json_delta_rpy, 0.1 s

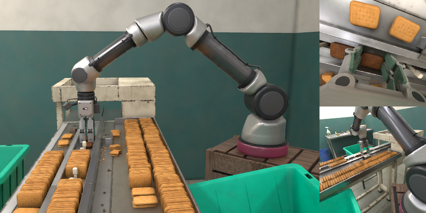R 632 -625 18, -1 -1 -100, -71 -71 1, 61. Camera 1402 318 366, -78 -60 -19, -61 79 0

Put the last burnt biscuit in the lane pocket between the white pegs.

{"arm": {"position": {"x": 0.3, "y": -0.2, "z": 5.6}, "grip": 0.64}}
